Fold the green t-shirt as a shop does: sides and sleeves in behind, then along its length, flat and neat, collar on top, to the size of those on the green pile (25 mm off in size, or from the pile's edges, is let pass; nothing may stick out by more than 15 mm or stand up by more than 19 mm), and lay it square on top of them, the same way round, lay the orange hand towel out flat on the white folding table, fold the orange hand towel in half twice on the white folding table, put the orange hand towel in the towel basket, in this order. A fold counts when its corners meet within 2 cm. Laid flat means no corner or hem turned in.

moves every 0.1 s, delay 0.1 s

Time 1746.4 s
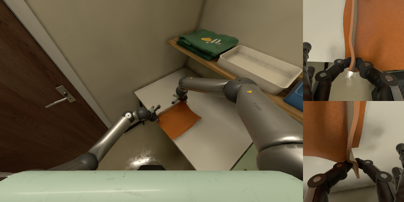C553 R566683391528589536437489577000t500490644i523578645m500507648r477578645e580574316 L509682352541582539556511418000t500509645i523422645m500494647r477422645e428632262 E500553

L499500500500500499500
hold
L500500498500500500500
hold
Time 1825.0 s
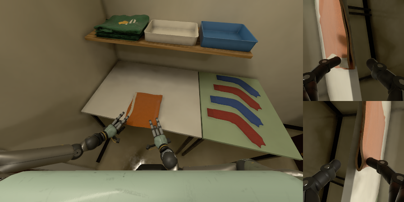C553 R506678320471545584485411543044t500469645i523601631m500530647r477603629e598625257 L450678332559545567471589466044t500532645i523398629m500470646r477398629e365589256 E500553

R500500505 L504499503
R500499505 L504499503
R500499504 L503498503
R500500504 L503499503
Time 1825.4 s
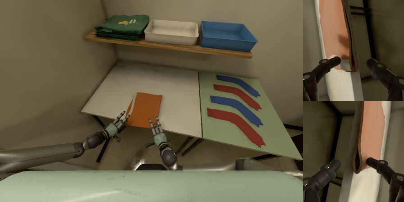C553 R506678323471545584485411543044t500469645i523601631m500530647r477603629e598625258 L451678334559545567471589466044t500532645i523398629m500470646r477398629e366589257 E500553

R500501504 L503499503
R500503504 L503501503
R501504502e498499505 L502503502
R501504501 L502503501
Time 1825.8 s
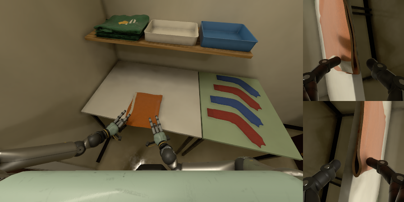C553 R505679324471545584485411543044t500469645i523601631m500530647r477603629e597625259 L452678336559545567471589466044t500532645i523398629m500470646r477398629e366590258 E500553

R500503500 L501502500
hold
hold
hold
R501500499 L501500499
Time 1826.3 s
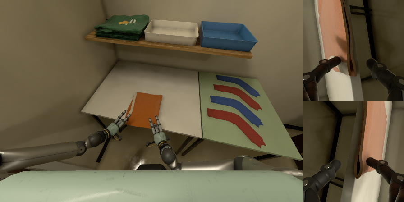C553 R505680325471545584485411543044t500469645i523601631m500530647r477603629e597625260 L452679336559545567471589466044t500532645i523398629m500470646r477398629e367591258 E500553

R501501499
R501501499 L501501499
R501501499
L500500499
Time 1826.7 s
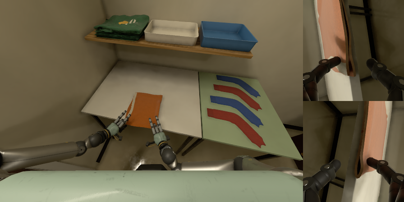C553 R505681325471545584485411543044t500469645i523601631m500530647r477603629e597625260 L452680336559545567471589466044t500532645i523398629m500470646r477398629e367592258 E500553

L500500499
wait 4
Rm500499499 Lm500500501
Rm500498499
R501500500
Lm500501500
hold
